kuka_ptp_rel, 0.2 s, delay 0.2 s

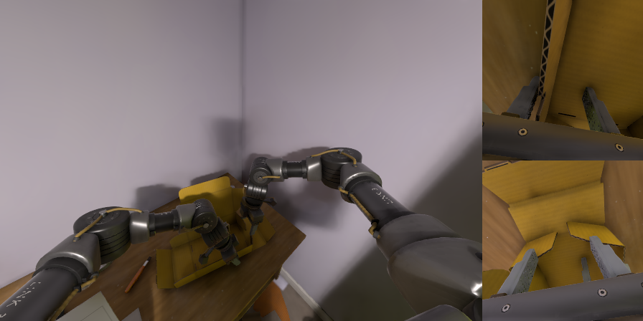R joints 82 26 -101 91 -68 -4 55, 540 -160 921, -1 14 -99, -99 -16 -2, 73. L joints 71 0 -102 83 -58 -16 87, 464 -79 858, 3 -30 -95, 99 16 -2, 58. Torso joints 834. Base. Camera 148 -22 1549, 79 -22 -57, -26 -97 0

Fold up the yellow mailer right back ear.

R: PTP_REL {A1 -0.02, A2 0.20, A3 0.05, A4 0.55, A5 -0.05, A6 -0.21, A7 0.30}
R: GRIP(66.7)
L: PTP_REL {A1 0.02, A2 0.01, A3 0.01, A4 0.10, A5 -0.04, A6 -0.05, A7 0.08}
L: GRIP(58.1)
